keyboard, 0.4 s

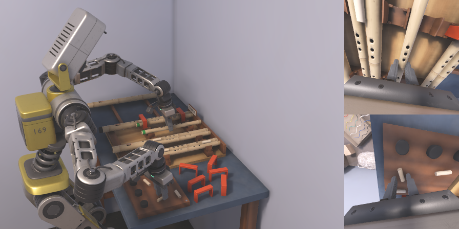R -39 940 1193, 13 98 12, -67 0 74, 25. L -13 921 1671, 16 99 6, -36 0 93, 19. Base. Camera 988, 0 45 89, 100 0 0

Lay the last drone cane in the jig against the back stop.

R> a1 f8 L> d4 f9 w1 x8
